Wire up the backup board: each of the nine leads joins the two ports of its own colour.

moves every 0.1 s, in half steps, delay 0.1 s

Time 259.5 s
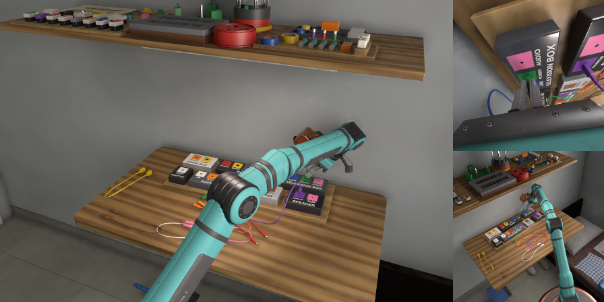C528 R583703568447582520465500407006

R498494500
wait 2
R498494500500500498510
R498494500500500498509
hold
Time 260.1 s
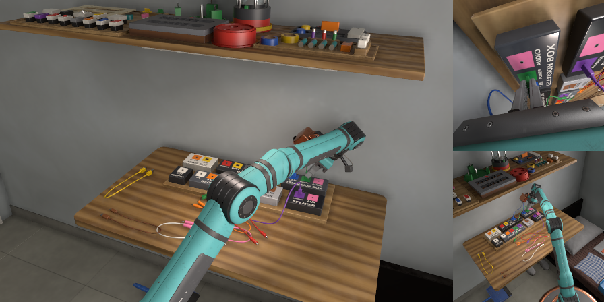C528 R583703568448583520465500406015

hold
R502484498
R508464494
R516432491498500494500
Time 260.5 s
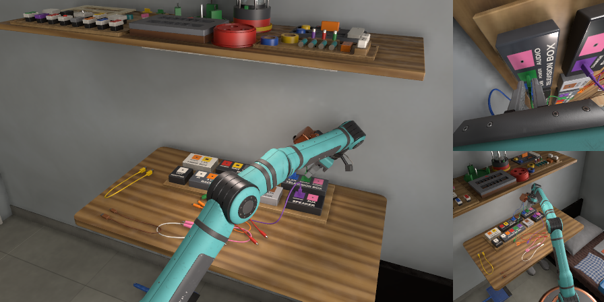C528 R583702568448583520465500406015

R520400489496500486500
R520372491491500476500
R520356489489500468500
R510358490487508464506
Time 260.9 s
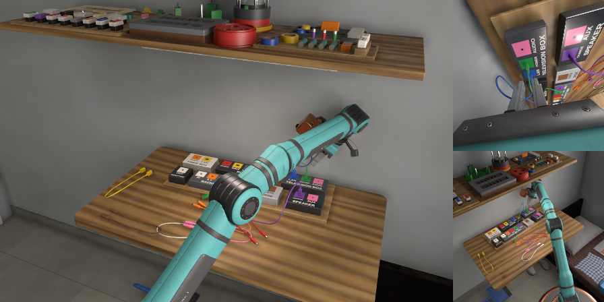C528 R587686567455588517464500407015

R492374486485520465500
R463400485485538469500
R435434482485554474500
R413464481485568478500
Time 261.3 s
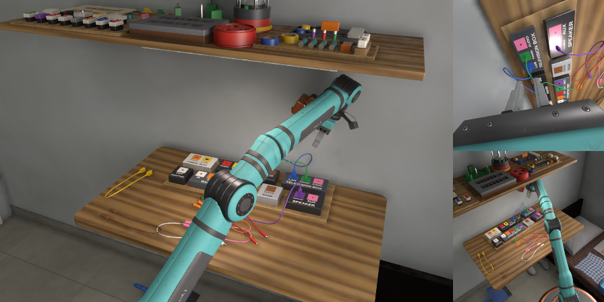C528 R584665564476596514449500414021

R391482480485582482500
R377492478483592485500
R369496476484600487500
R367500477482602489500
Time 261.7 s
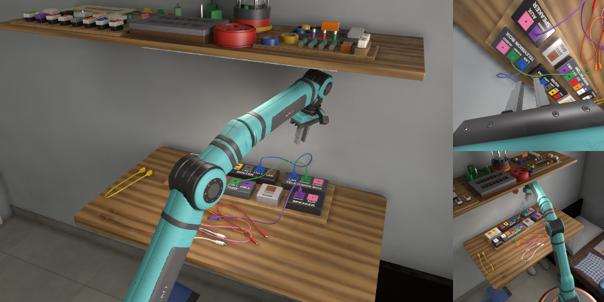C528 R565663561492599512414499449021

R365506479482602493500
R365512479482602495500
R363520479486602498500
R365528477488604500500
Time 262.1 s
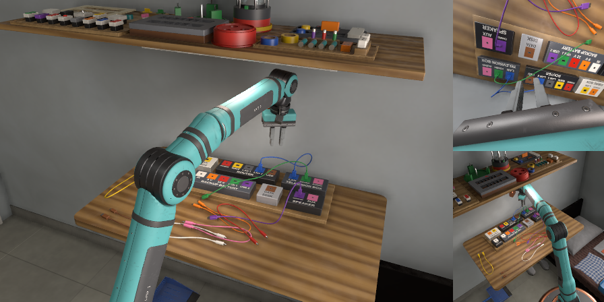C528 R546665558500600504400500498021

R363536477494604502500
R365546477496604502500
R363552479498604502500
R363556479500604502500
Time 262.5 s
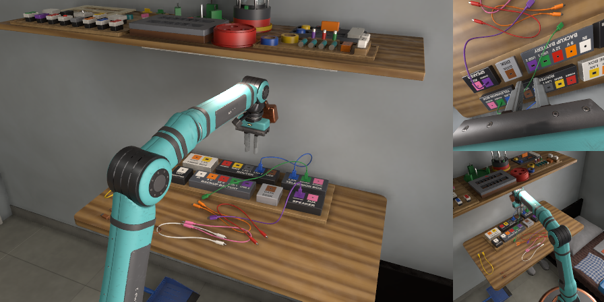C528 R521673555500600500420500560021

R363556481500606500500
R367560481500604500500
R375566480500598500500
R393580484500584502500
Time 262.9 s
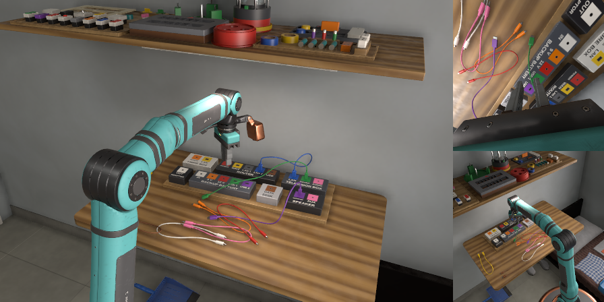C528 R499683552500600500467500595021

R423598487500560502500
R454608492500536502500
R480598495500516500500
R492574496
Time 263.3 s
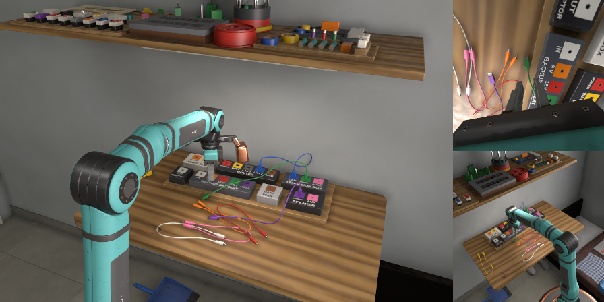C528 R489698550500600500494500600021

R498540498
hold
hold
hold
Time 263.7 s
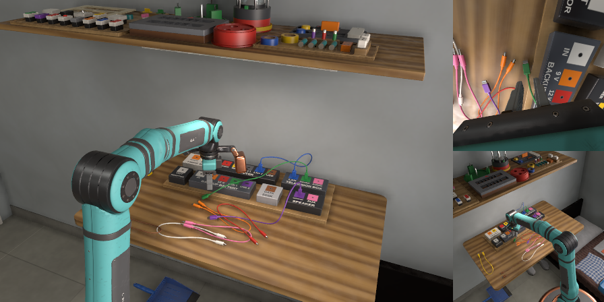C528 R489705550500600500495500600021

hold
hold
R502498496
R504498496
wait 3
R488500496500504500505
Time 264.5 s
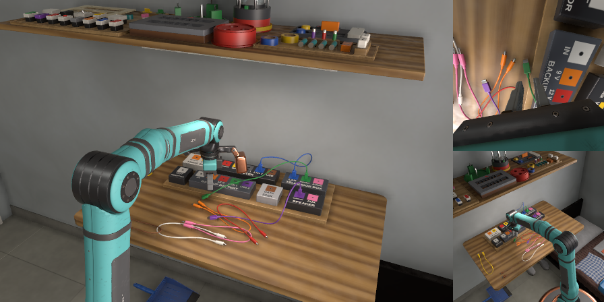C528 R489705550500600500495500600021

R480506493500508500500
R480522493
R488538494
R496548498
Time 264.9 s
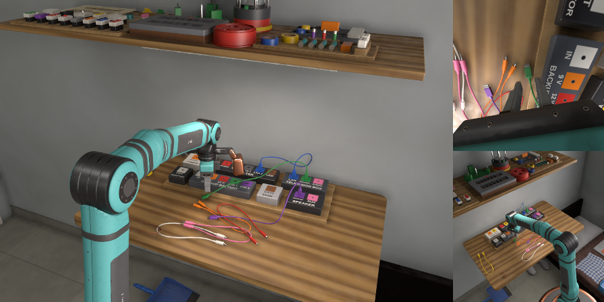C528 R487707549500600500498500600026

R498546498
R500532498
R500516498
R500506498
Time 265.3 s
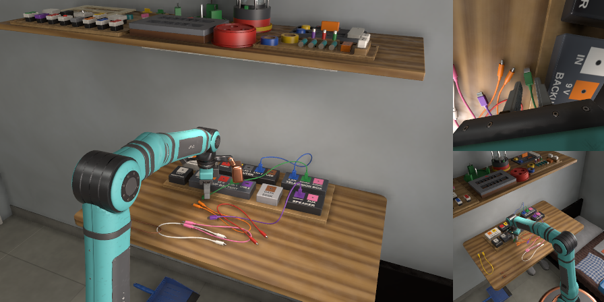C528 R486715550500600500498500600026

R500500498
R500500498500500500473
hold
hold
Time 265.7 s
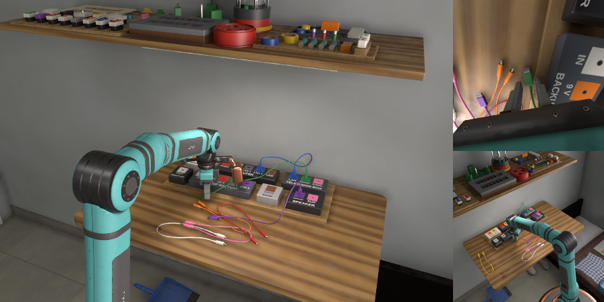C528 R486715550500600500498500600016

hold
R500496496
R500482496
R500466498
R500452498
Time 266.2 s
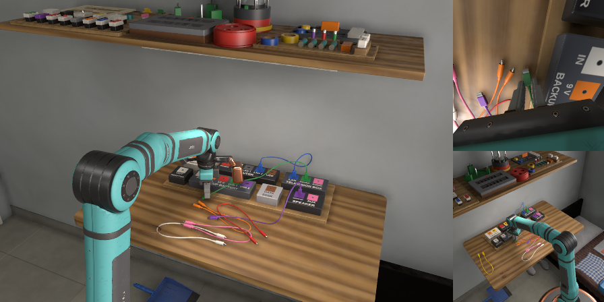C528 R486713550500600500498500600014

R500452498
R500466498
hold
hold
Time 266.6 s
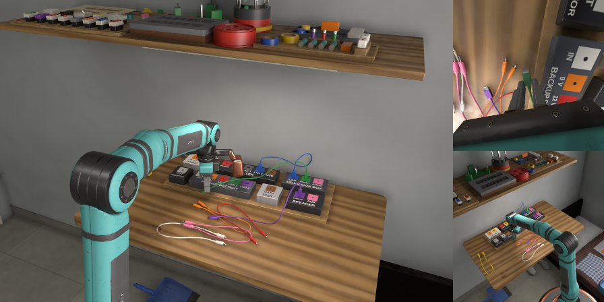C528 R486707550500600500498500600014

hold
hold
R512482492502514500506
R525466483502532500500
R549450468500560498500
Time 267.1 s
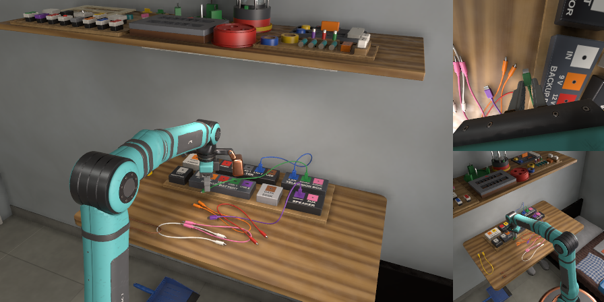C528 R487707549500600500502500600015

R569446458498582496500
R582454449496598494500
R590468447496604492500
R590482445494606492500
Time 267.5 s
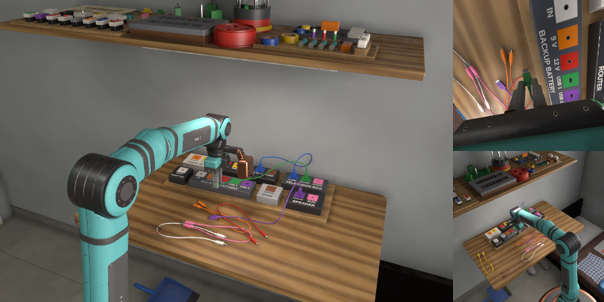C528 R500698542502600499553500585015

R590492445492608492500
R590496445490610494500
R590498445490610494500
R588498447488606494500
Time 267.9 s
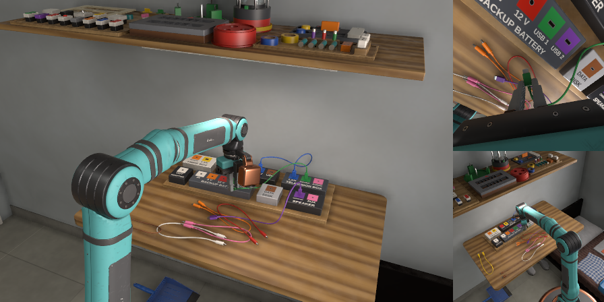C528 R513697534503600493589501545015

R584498449486602496500
R573498455484588499500
R557498464484570501500
R537498475486546500500
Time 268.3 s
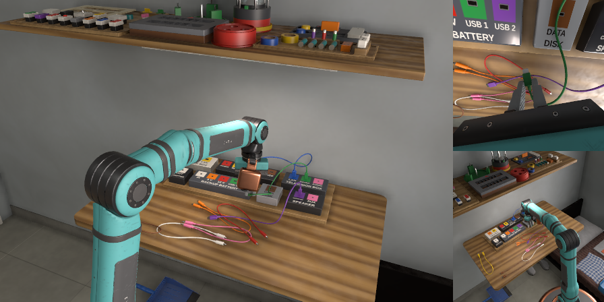C528 R528697525497599484599500486015

R526500485486530502500
R524516503480524505500
R531530521472524509500
R529542533470518509500
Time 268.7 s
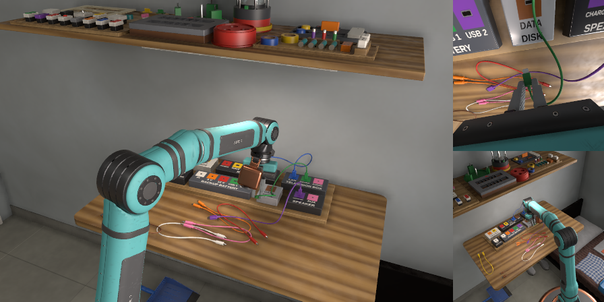C528 R532699525492596474595500469015

R525542537476510509500
R513526526486504504500
R504512512
hold
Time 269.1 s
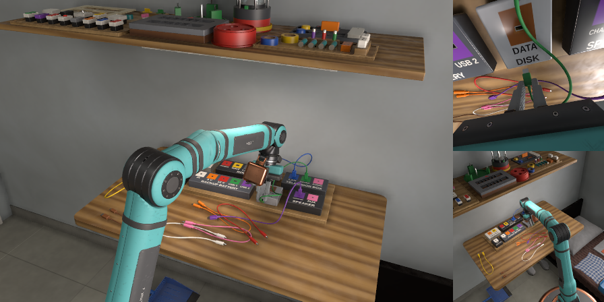C528 R536705530486593465594500465015

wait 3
R498498500
hold
hold
R502496510500500500508
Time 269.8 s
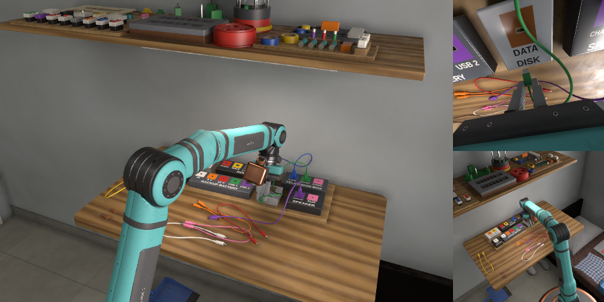C528 R535705530487593464594500465015

R507496520
R509494526
R507492524
R505488520
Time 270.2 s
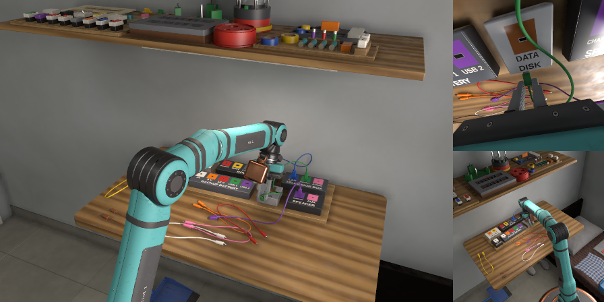C528 R537705534486592464594500465015

R505486518
R507486522502500500508
R509488522
R504488512
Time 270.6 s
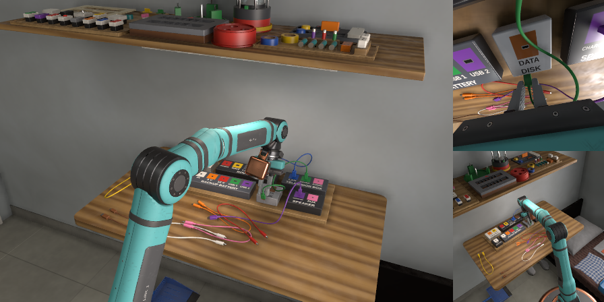C528 R538703536486592464594500465016

R498486498
R496472490
R494458488
R498464494
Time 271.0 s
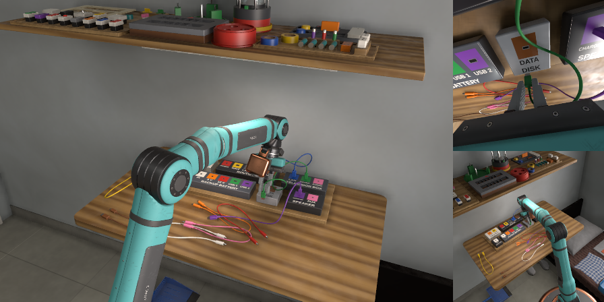C528 R538701537486593465594500465015

hold
hold
hold
R498496498
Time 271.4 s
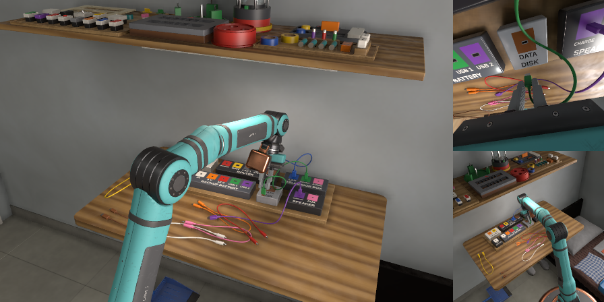C528 R538697536486593465594500465015

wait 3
R498496498
hold
hold
R502498510
R507498520
R511498530
R511500530
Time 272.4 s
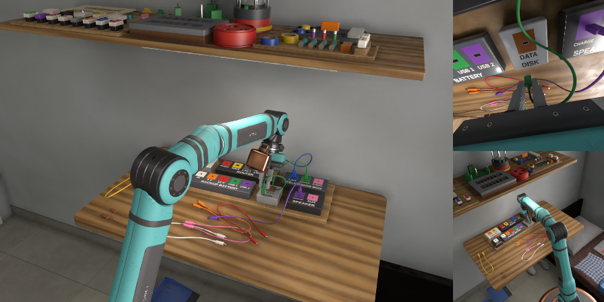C528 R538697538486593465594500465015

R509506522
R504512512
R502516504
R500516500
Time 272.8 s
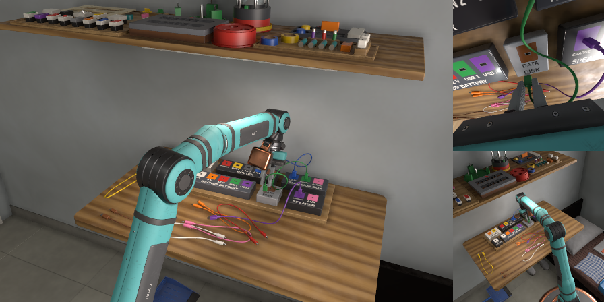C528 R540698542486592464594500465015

R498516500
R498516500
hold
R498508498
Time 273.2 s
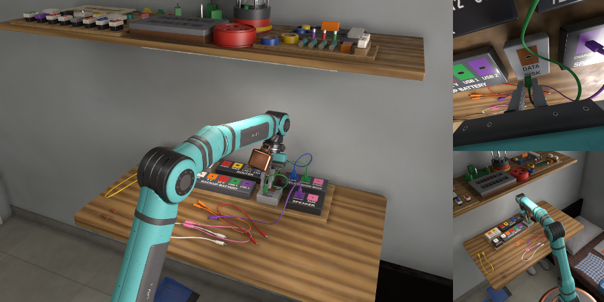C528 R540700542486592464594500465016

R498492498
R498478496
R498474496
hold
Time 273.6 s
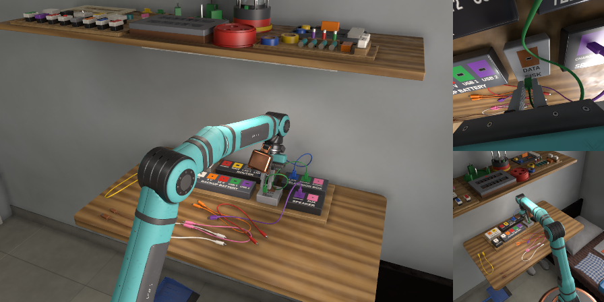C528 R540700542486592465594500465015

R500490498
hold
hold
hold
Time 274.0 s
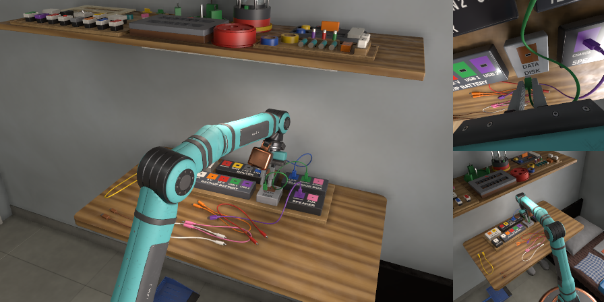C528 R540698542486592465594500465015

R496494500502482498490
R494492500504462498500
R490488500508434498500
R490486500510414500500
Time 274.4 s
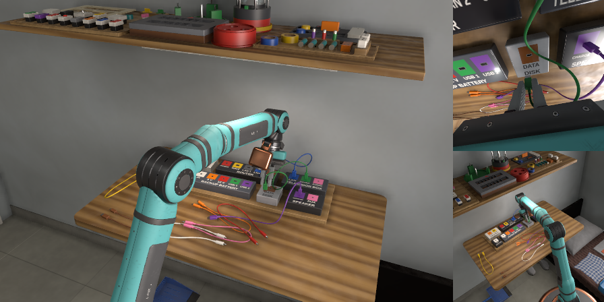C528 R540698542489593464596500472014

R490482502512402500500
R488482504512396500500
R488482504512396502500
R488484504510394504500
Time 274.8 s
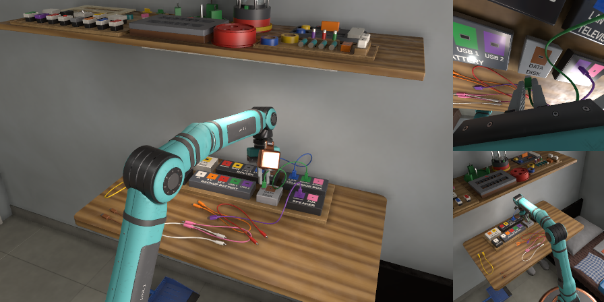C528 R538696543507595469597501523014

R488484506508394504500
R488486508508396506500
R486484508506396506500
R484484511506396506500
